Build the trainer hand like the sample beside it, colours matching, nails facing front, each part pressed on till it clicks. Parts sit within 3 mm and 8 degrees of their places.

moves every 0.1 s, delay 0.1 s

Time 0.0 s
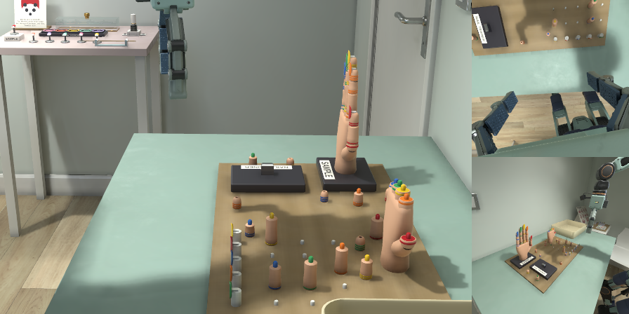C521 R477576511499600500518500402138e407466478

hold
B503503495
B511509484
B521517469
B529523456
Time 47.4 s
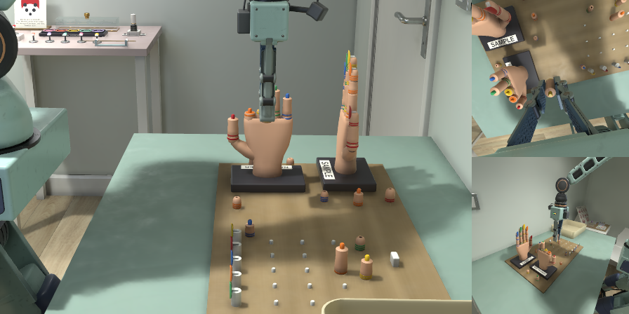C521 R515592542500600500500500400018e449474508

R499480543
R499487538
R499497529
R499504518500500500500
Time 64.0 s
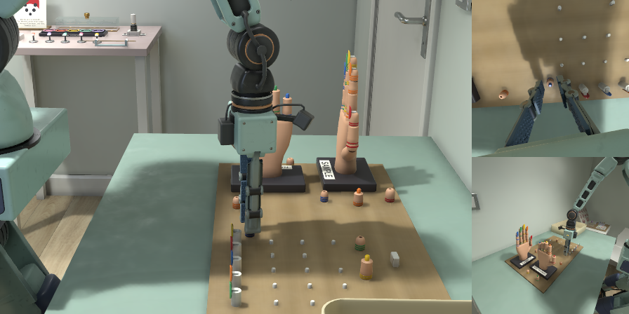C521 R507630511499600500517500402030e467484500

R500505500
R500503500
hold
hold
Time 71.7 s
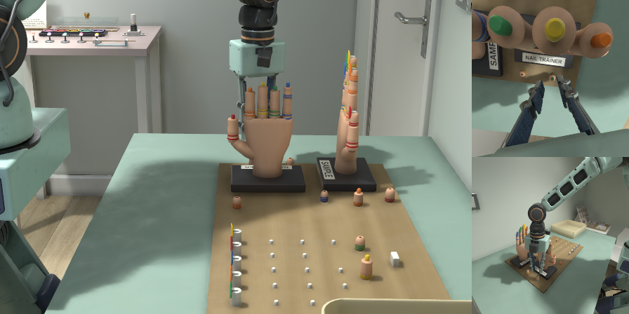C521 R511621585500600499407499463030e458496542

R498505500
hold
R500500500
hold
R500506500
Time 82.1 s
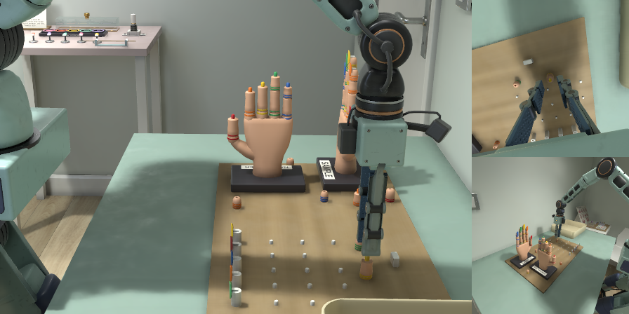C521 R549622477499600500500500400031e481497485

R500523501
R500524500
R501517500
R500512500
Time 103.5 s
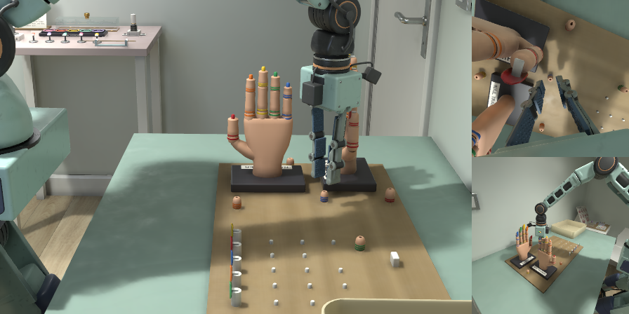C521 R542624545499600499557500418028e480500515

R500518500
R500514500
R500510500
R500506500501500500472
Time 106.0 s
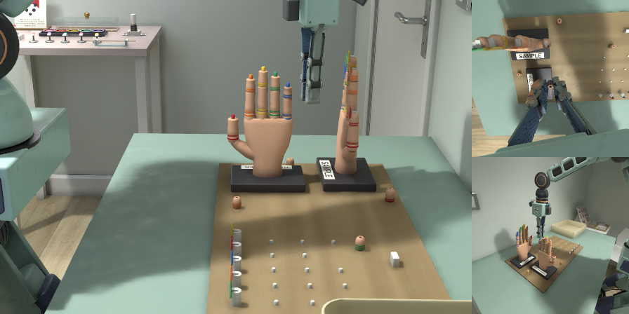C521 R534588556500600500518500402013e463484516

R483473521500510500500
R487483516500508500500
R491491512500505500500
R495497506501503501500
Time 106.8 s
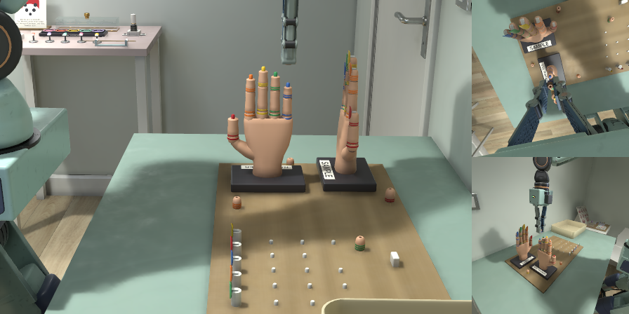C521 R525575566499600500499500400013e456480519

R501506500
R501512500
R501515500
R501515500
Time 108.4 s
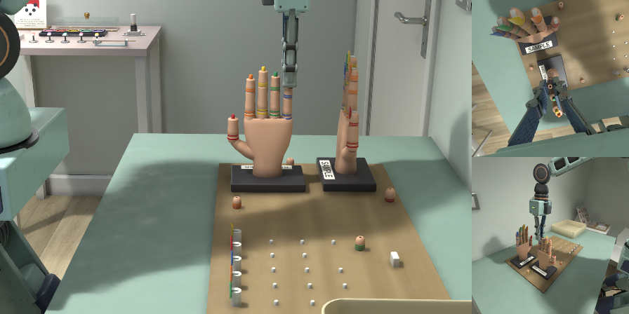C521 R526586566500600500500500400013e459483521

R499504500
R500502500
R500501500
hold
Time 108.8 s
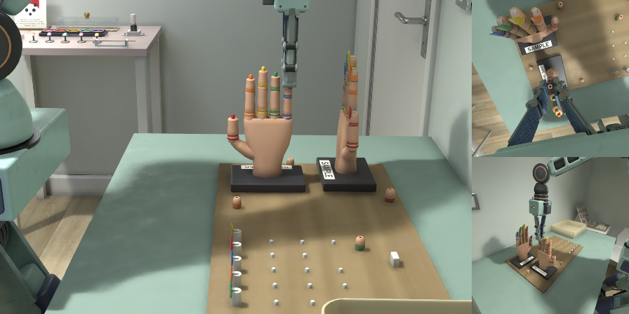C521 R526586566500600500500500400013e458483521

hold
R500501500500500500512
hold
R500501500
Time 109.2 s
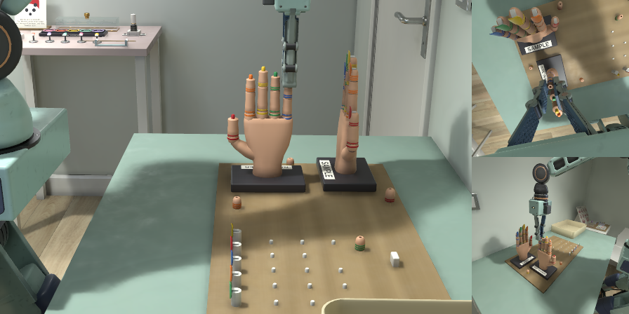C521 R526586566500600499500499400017e458483521

hold
R500496500
R500489500500500501500
R500482499
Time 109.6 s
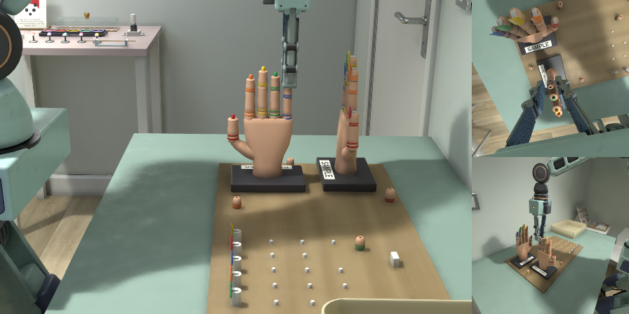C521 R526585566499600499500499400025e458483521

R501477496
R504481488500500500503
R509493477
R513507468
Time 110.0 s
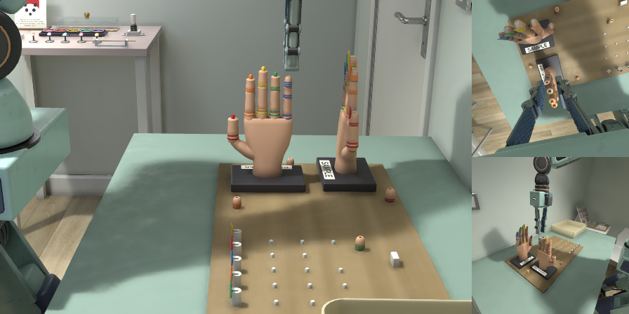C521 R527577562499600500500500400028e457481519

R515517462
R516523459
R516527459
R515529460
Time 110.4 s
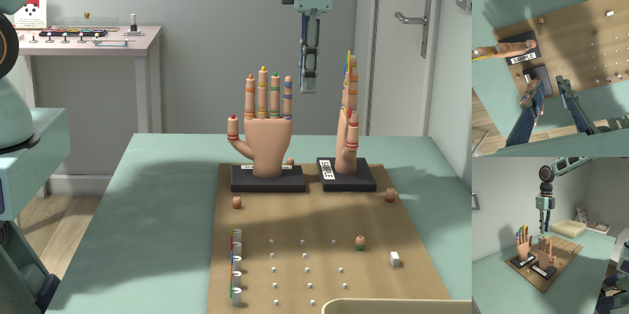C521 R533585546499600500500500400028e459481513

R515530461
R514531461
R514532461
R514532463
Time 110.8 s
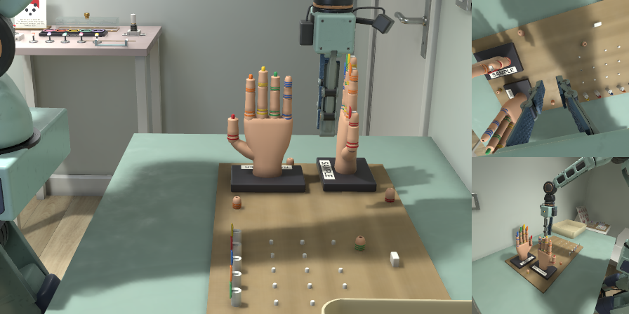C521 R539596530498600500500500400028e466484508

R515533463
R514533463
R514533463
R513532465
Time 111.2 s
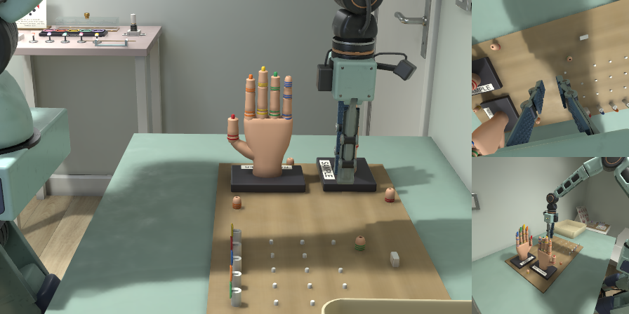C521 R545612512498600500500500400028e475490503

R511529470
R509524477
R506517485
R503511491499500499500
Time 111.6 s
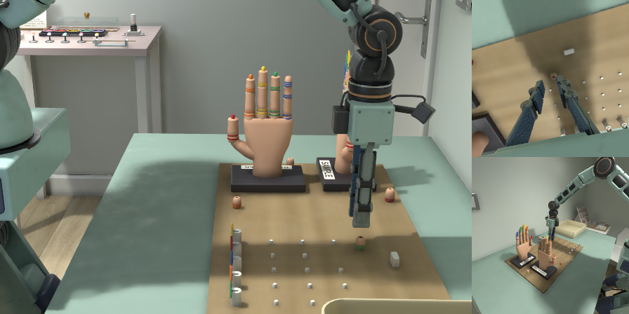C521 R549623501498600500500500400028e482498497

hold
hold
hold
R500500500
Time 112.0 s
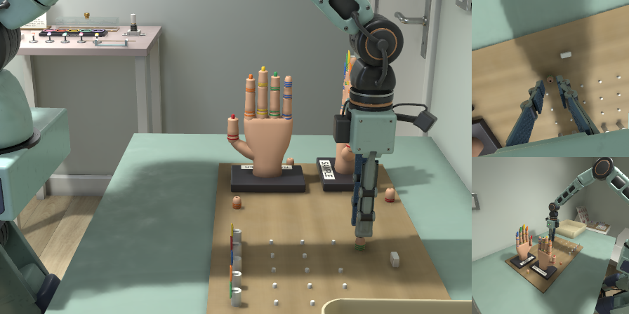C521 R550626499499600499500499400028e483500496

R500503500
R500507500
R500511501
R500514501
R500513500
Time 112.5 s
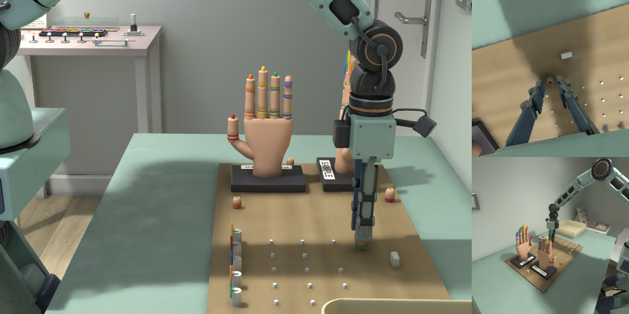C521 R550629499499600499500499400028e485501496

R500510500
R500507500501500500472
R500504500
hold
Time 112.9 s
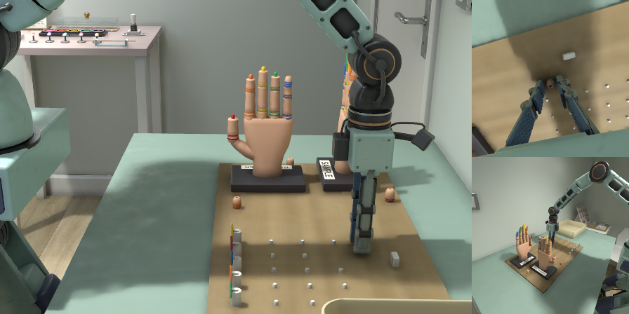C521 R550633499499600499500499400028e486504496

hold
hold
hold
hold
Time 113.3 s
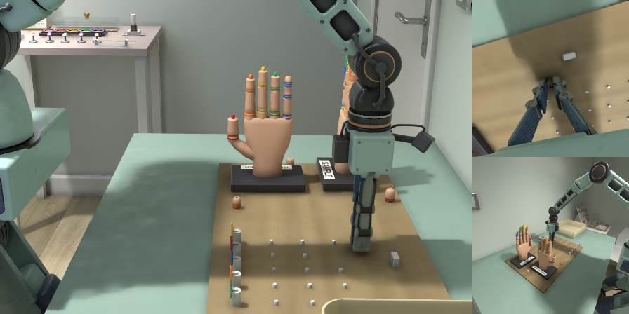C521 R550634499499600500500500400014e486504496

R500493500
R499485502
R496476507
R493470513
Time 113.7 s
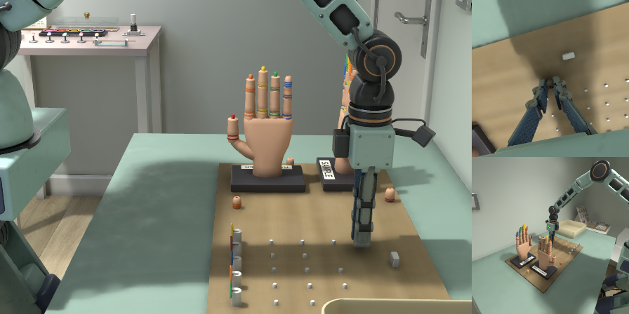C521 R550632499499600500500500400014e485502496

R490465521
R487463527
R485464531
R485465533
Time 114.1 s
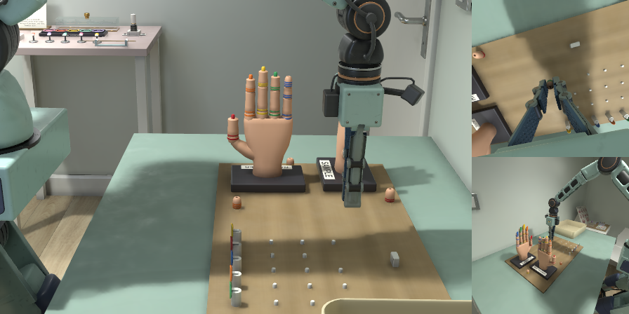C521 R546616508500600500500500400014e477492500

R484467534
R484468535
R484469535
R483469536
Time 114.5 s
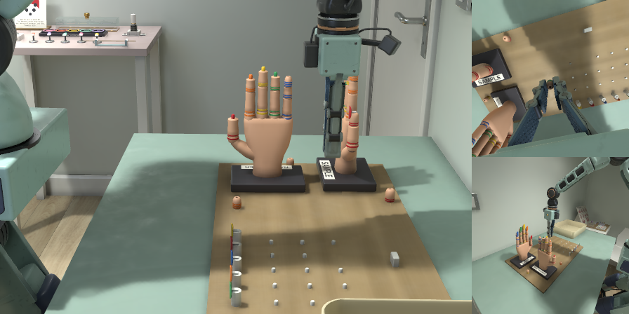C521 R539601523499600500500500400014e467484505

R483470537
R483470537
R483471537
R483472537
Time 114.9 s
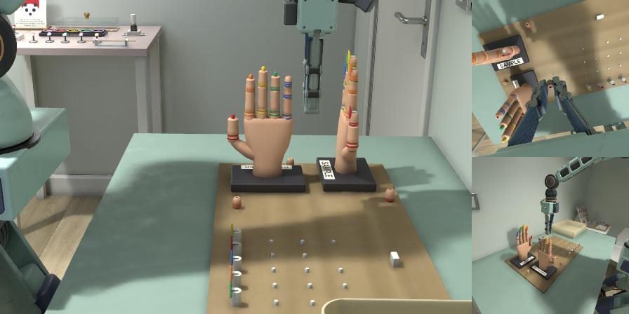C521 R532588539499600500500500400014e459480510

R482473538
R483473537
R484477534
R486482530500500500500
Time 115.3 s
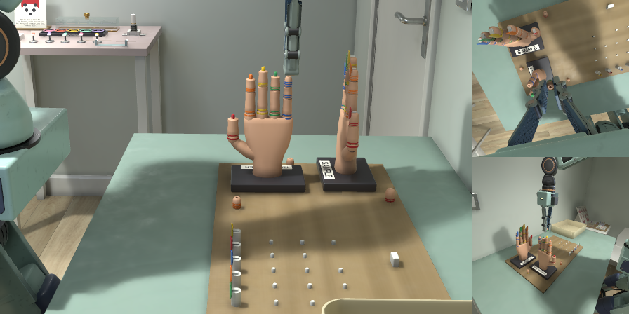C521 R525575555499600500500500400014e453477514

R490487523
R493493516
R497497508
hold
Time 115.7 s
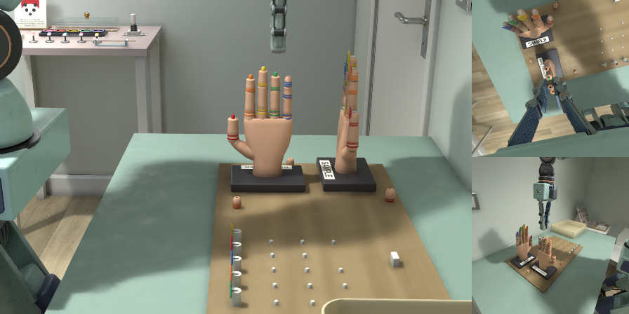C521 R520570565500600499500499400014e451477517

hold
hold
R500508500
R500515500
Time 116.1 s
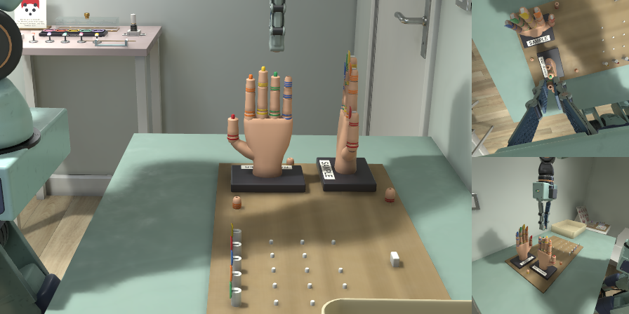C521 R520569566499600500499500400014e451477517

R500518500
R500516500
R500512500
R500509500
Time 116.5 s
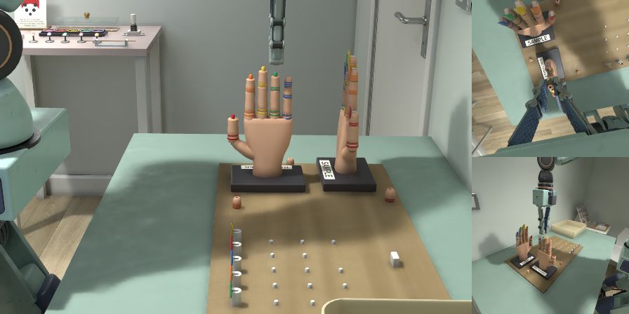C521 R520576566499600499499499400014e452478518

R500507500
R500507500
R500508500
R500512500
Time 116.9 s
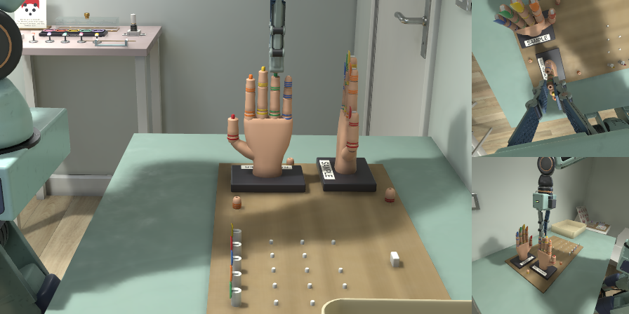C521 R520579566500600500499500400014e453479518

R500516500
R500520499
R500519499
R499515500
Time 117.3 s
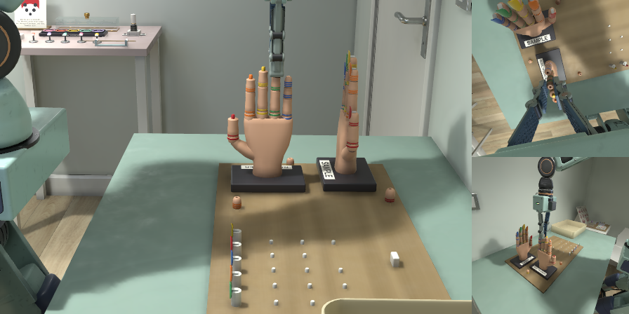C521 R520581566500600500500500400014e454479519

R499511500
R499507500
R499504500
R500501500
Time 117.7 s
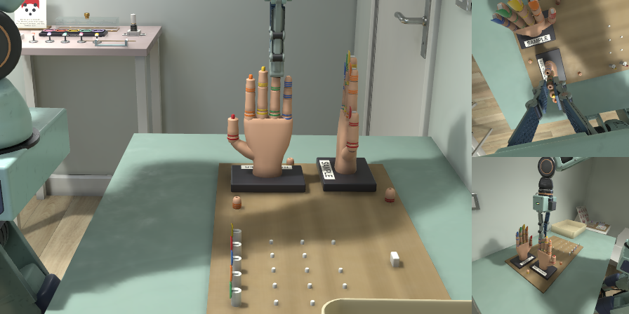C521 R520581566500600500499500400014e453479518

hold
hold
R499501500500500500513
hold
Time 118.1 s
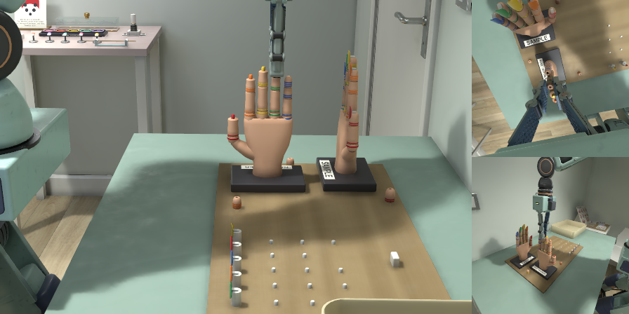C521 R520581566500600500499500400014e454479519

R500500500
hold
R500498500
R500492500
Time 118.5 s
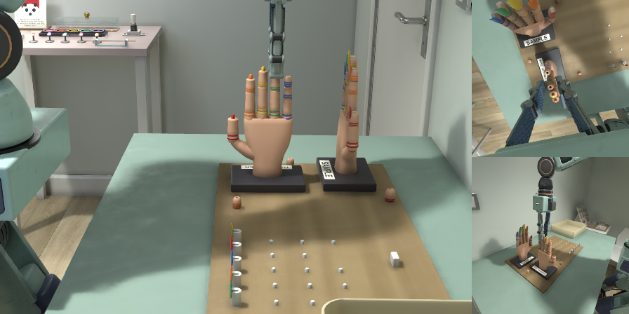C521 R520581566500600500500500400027e453479518

R500485500500500501500
R500479501500501501500
R499477503500504500500
R497481506500509500500
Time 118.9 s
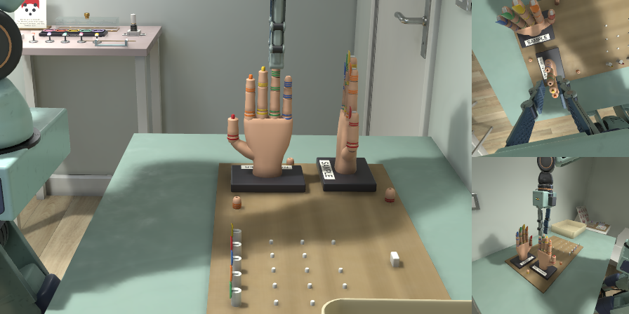C521 R520577566499600499499499400027e452478518

R497489509500513500503
R499496511500516500500
R499500512500517500500
R499502512500518500500
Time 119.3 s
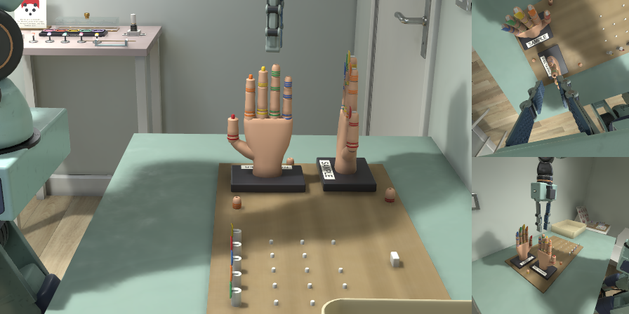C521 R519570569499600500484500401030e451478519

R499504511500519500500
R500507511500519500500
R501509511500518500500
R503510510500518500500
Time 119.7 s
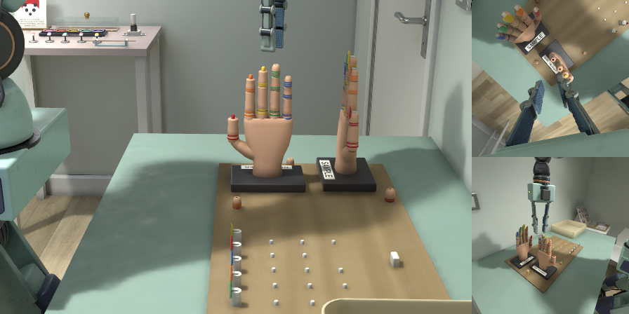C521 R519571575499600500454499411030e452480523

R504511509500518500500
R504514508500518500500
R505516508500518500500
R506519509500518500500
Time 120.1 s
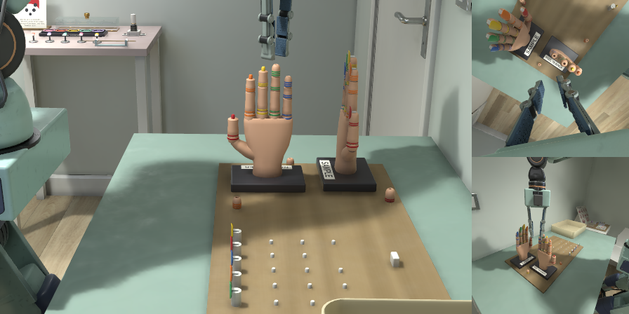C521 R520575578499600499434499425030e454483527

R507521508500518499500
R508524507500518499500
R508528507500518500500
R510534506500518500500
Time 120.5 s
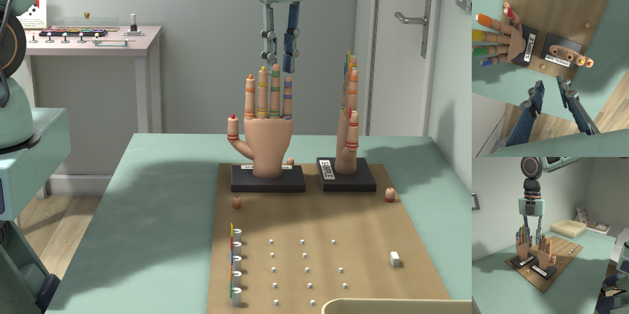C521 R523585582499600499414499448030e457488533

R510539505500518499500
R509545505500516499500
R508550504501513499500
R507548502501509500500
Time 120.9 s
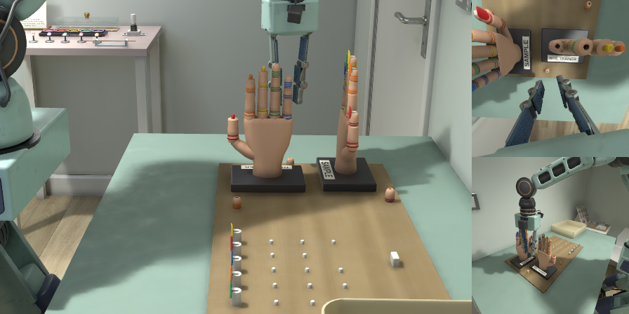C521 R527602585499600499404499473030e462496539

R504540501500505500500
R502530501500503499500
R500521501
R500511500
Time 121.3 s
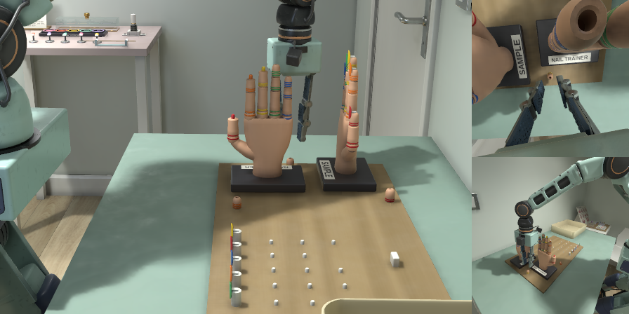C521 R529620585499600499402499483030e467505544

R500503500
hold
hold
R500510500
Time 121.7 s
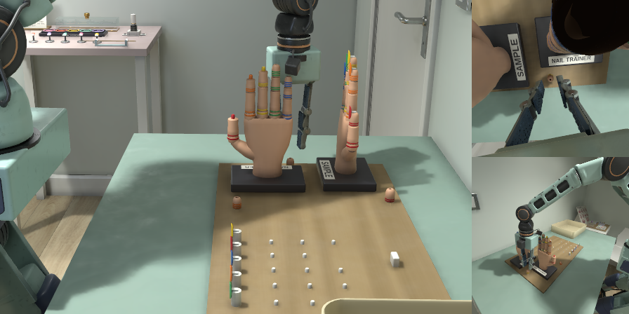C521 R529623585500600499401500483030e467507545

R500520500
R500522500
R500517500
R500512500
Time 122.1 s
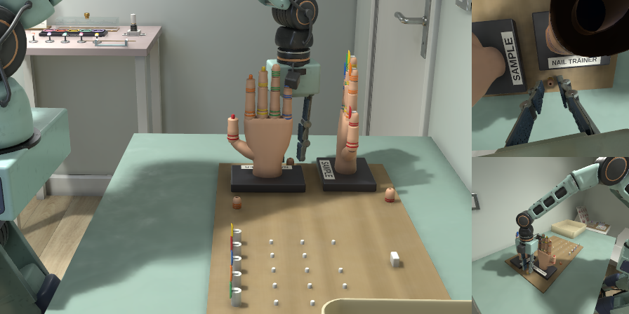C521 R529630585500600499401499483030e469510546

R500508500500500500470
R500504500
R500502500
hold
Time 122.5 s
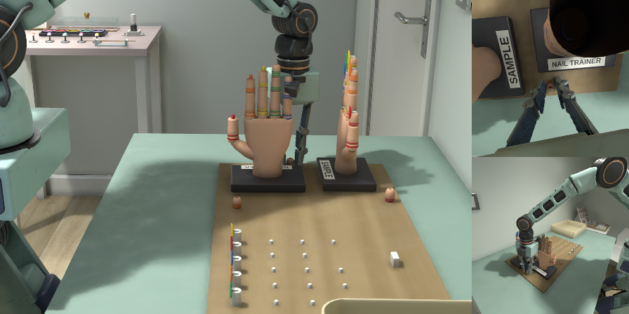C521 R529634585500600499401499483022e470512547

R500501500
hold
hold
hold
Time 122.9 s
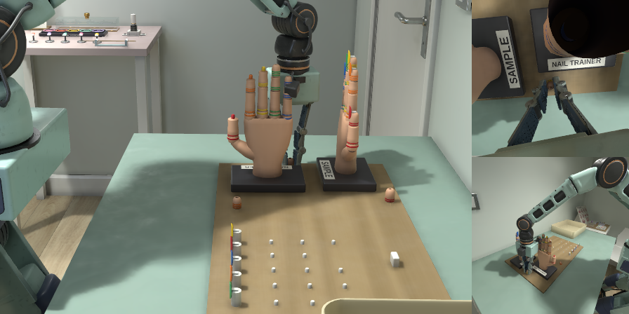C521 R529634585500600499401499483014e470512547

hold
R500493500
R500484500
R500472500500499500500
R499463499500498500500
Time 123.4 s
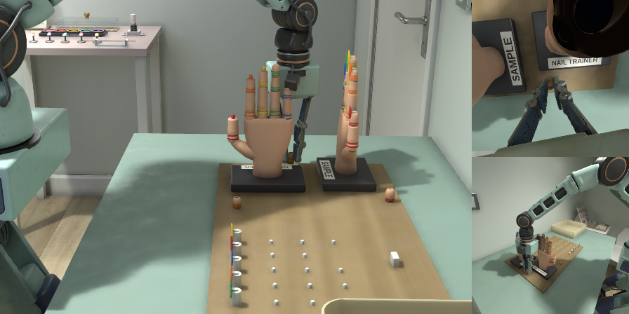C521 R529629585500600499402500483014e469510546

R498455498500496500500
R497450497500494501500
R497448496500492501500
R497449495499489501500
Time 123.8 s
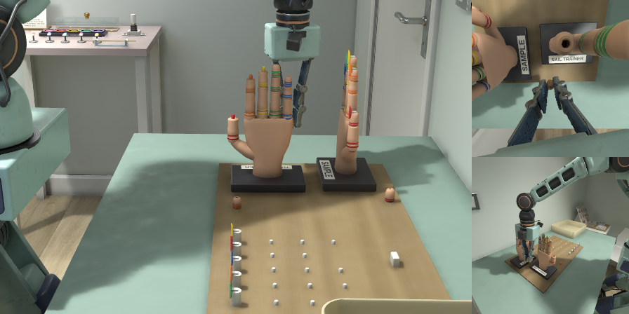C521 R528609584500600500403500476014e464500541

R495451493499486500500
R494454492500483500500
R493461491500482501500
R494468491500482501500
